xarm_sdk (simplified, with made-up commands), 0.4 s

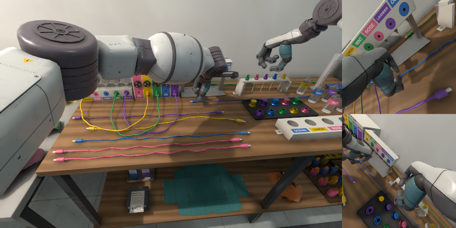R 873 -475 984, 0 1 -100, 94 35 0, 5, tips 24 40 133, 27 76 135, 9 54 93. L 911 -195 826, -1 13 -99, -100 2 1, 5, tips 24 -41 134, 26 -76 136, 8 -55 93. Base. Head -5 38. Camera 262 -8 1250, 78 -6 -62, -8 -100 0
right.set_servo_cartesian([872.8, -474.7, 984.0, -179.9, -0.5, 110.3])
right.set_gripper_position(35)
right.move_thumb(23.8, 40.0, 133.2)
right.move_index(26.6, 76.1, 135.1)
right.move_middle(8.9, 54.5, 92.8)
left.set_servo_cartesian([911.0, -194.8, 826.1, 179.4, 7.7, -91.5])
left.set_gripper_position(33)
left.move_thumb(24.5, -40.6, 133.6)
left.move_index(26.3, -76.4, 135.7)
left.move_middle(8.5, -54.8, 92.7)
base.move(0.0, 0.0, 0.0)
head.move(-4.6, 38.2)

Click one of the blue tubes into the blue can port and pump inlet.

right.set_servo_cartesian([872.6, -473.6, 984.7, -179.9, -0.5, 110.3])
right.set_gripper_position(36)
right.move_thumb(23.9, 39.9, 133.1)
right.move_index(26.5, 76.8, 135.1)
right.move_middle(8.9, 54.5, 92.9)
left.set_servo_cartesian([918.7, -202.7, 799.7, 180.0, 8.9, -90.8])
left.set_gripper_position(34)
left.move_thumb(23.8, -41.1, 134.0)
left.move_index(26.5, -75.7, 136.1)
left.move_middle(8.4, -54.7, 92.6)
base.move(0.1, 0.2, 0.0)
head.move(-4.5, 38.2)
